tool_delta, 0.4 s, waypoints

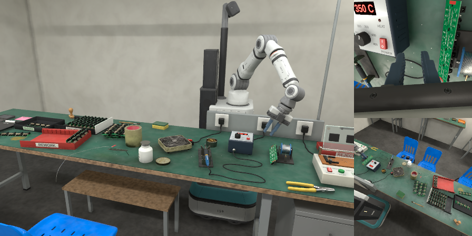R 464 443 1199, -43 90 7, 87 44 -23, 24. Base. Camera 569, 0 30 95, 100 0 0

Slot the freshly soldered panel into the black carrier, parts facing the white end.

R528574502524507504500 B500500500
